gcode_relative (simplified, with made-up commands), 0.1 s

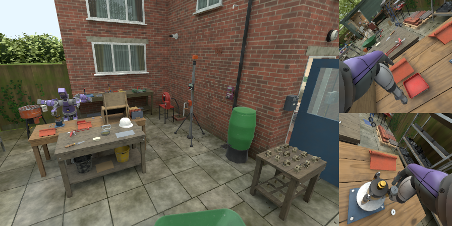R 499 -155 976, 0 1 -100, 80 -60 -1, 26, tips 16 27 124, 24 68 125, 6 67 125, -10 40 61. L 499 253 1098, 0 0 -100, -100 0 0, 72, tips 15 12 123, 15 -106 124, 6 -44 74, -10 -40 66. Base. Camera 4046 599 2097, -86 39 -34, 41 91 1

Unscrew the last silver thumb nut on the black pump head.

T1 G91 G1 X0.0 Y0.0 Z0.0 A-0.2 B0.1 C-11.0 S27.4
T1 M100 (ring) 0.0 0.0 1.0
